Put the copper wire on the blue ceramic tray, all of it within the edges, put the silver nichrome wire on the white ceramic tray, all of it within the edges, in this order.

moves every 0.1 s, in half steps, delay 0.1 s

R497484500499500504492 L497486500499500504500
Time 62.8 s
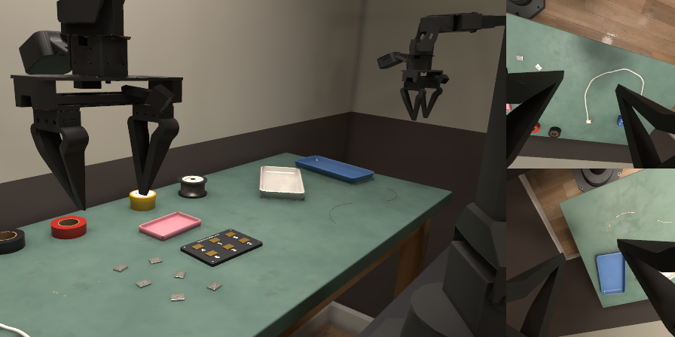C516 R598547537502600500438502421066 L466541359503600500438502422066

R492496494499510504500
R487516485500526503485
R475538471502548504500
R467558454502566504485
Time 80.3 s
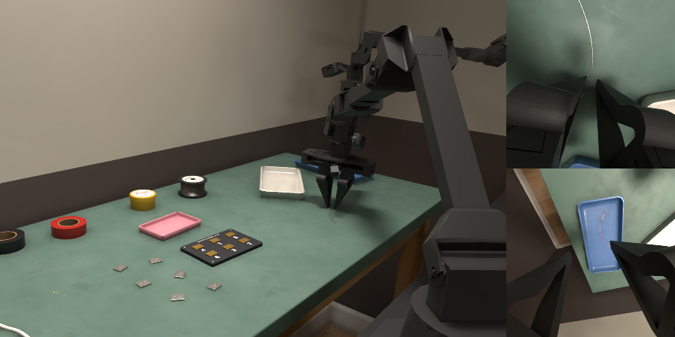C516 R567557560500600503440503420050 L545590494507600503413505549001

hold
L491482508
L493462515506500502500
L494432518508502503500
L495398519510502503500
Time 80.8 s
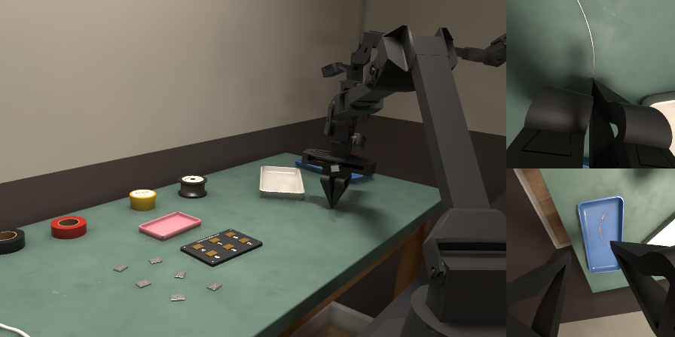C516 R567557560500600503440503420050 L545589494507600502413505549000

L497376518
L499362517
L499372517
L499398514
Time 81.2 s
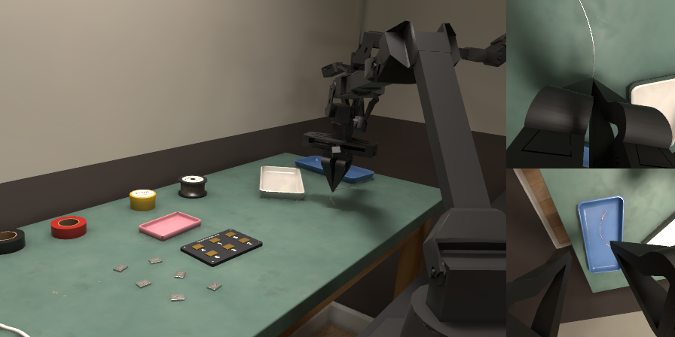C516 R567557560500600503440503420050 L544577494506600501413505550000

L500422513
hold
L500444513
hold
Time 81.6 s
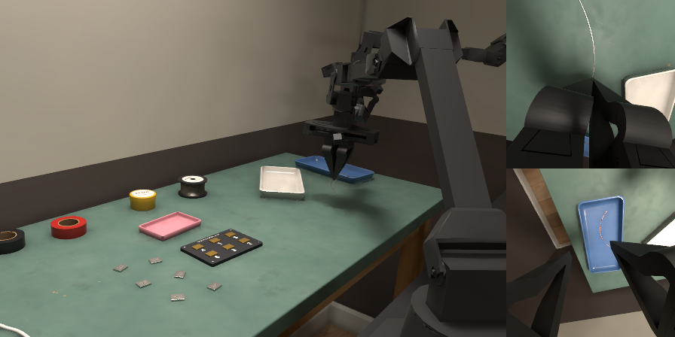C516 R567557560500600503440503420050 L544574494506600501413505550000

L499446514514500501500
hold
hold
hold
L500454510
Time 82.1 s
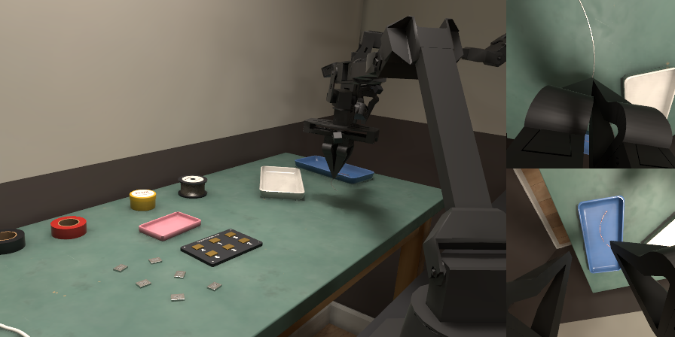C516 R567557560500600503440503420050 L544573495506600502413504550000

L492460517512496501500
L478472529515488504500
L455472552522478507500
L429470576533470510500
L409464592541464512500
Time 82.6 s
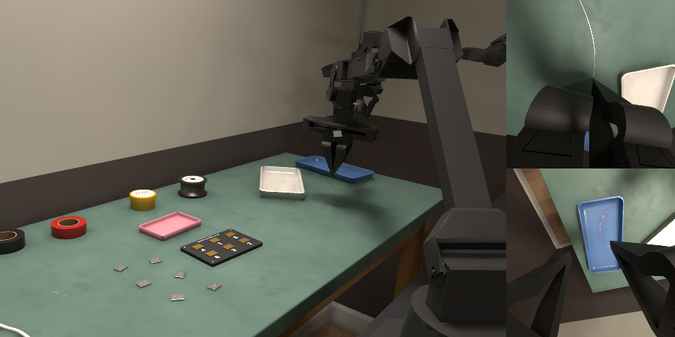C516 R567557560500600503440503420050 L543572497505600506411502546000

L402454599547462511500
L402446601550462510500
L405444604551462509500
L413452597551466506500
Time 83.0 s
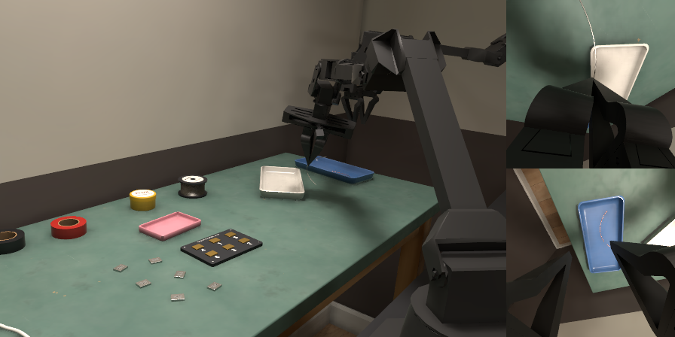C516 R567556560500600503440503420050 L530570510496597525404489527000

L422464586546470505500
L437478565536478502500
L456488544
L475490529516494502500
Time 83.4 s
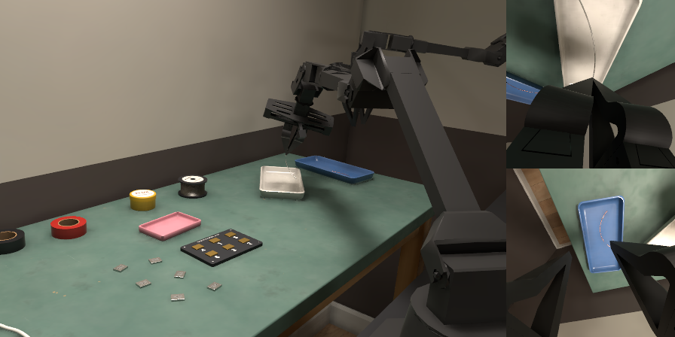C516 R567556560500600503440503420050 L518568523488589544402483507000

L487486517510496503500
L492480514
hold
hold
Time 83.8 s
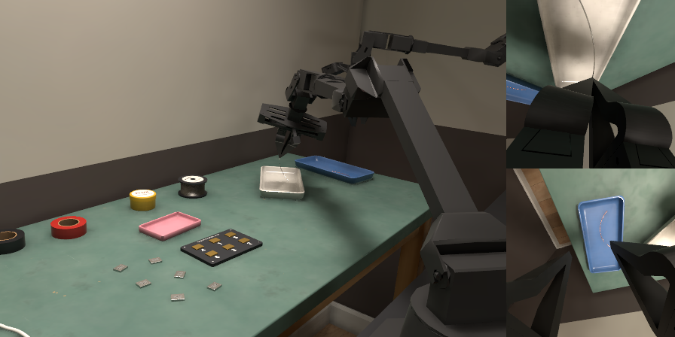C516 R567556560500600503440503420050 L516571525487587547402483504000

hold
hold
L500480513
L505492514506498502500
L509508517503498502500
